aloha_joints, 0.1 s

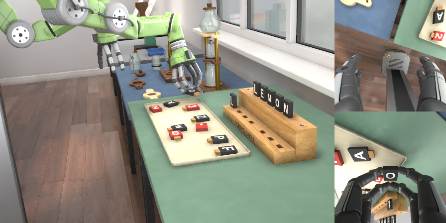R joints -28 30 31 25 15 -111 49, 593 -25 61, 10 -36 -93, 96 27 0, 30, tips 19 -22 147, 18 24 146, -18 7 141, -18 -7 141. L joints -4 -56 77 92 127 143 -136, 345 170 147, 6 -5 -100, 10 -99 5, 126, tips 18 74 147, 18 -74 147, -18 -74 147, -18 74 147. Torso joints 759. Base. Camera -14 -1406 460, 33 89 -31, 93 -36 -8
[-0.065, -0.975, 1.350, 1.612, 2.211, 2.491, -2.367, 1.00, 0.018, 0.074, 0.147, 0.018, -0.074, 0.147, -0.018, -0.074, 0.147, -0.018, 0.074, 0.147, -0.493, 0.531, 0.541, 0.434, 0.258, -1.935, 0.853, 0.24, 0.019, -0.022, 0.147, 0.018, 0.024, 0.146, -0.018, 0.007, 0.141, -0.018, -0.007, 0.141, 0.759, 0.000, 0.000, 0.000]

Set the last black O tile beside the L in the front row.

[-0.066, -0.976, 1.350, 1.613, 2.211, 2.491, -2.366, 1.00, 0.018, 0.074, 0.147, 0.018, -0.074, 0.147, -0.018, -0.074, 0.147, -0.018, 0.074, 0.147, -0.492, 0.482, 0.582, 0.464, 0.252, -1.938, 0.877, 0.12, 0.019, -0.008, 0.142, 0.018, 0.004, 0.140, -0.018, 0.004, 0.140, -0.018, -0.003, 0.140, 0.759, 0.000, 0.000, 0.000]
